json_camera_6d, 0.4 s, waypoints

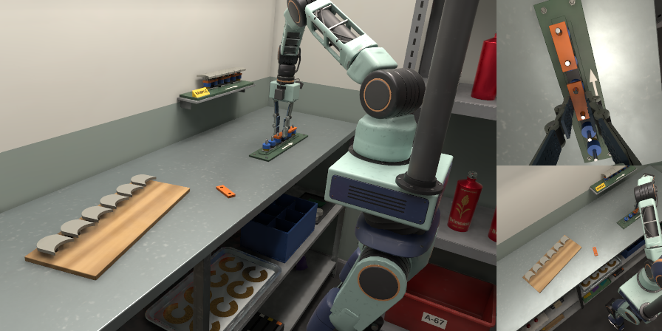R 123 -131 1568, -6 92 38, 86 24 -45, 23. Base. Camera 531, 6 -92 -38
{"arm": {"position": [0.123, -0.131, 1.568], "rotation": [0.503, -0.301, 0.810, 0.862, 0.239, -0.447], "gripper": 0.023}, "base": [0.000, 0.000, 0.000]}

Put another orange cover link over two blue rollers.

{"arm": {"position": [0.123, -0.131, 1.568], "rotation": [0.515, -0.298, 0.804, 0.855, 0.240, -0.460], "gripper": 0.038}, "base": [0.000, 0.000, 0.000]}
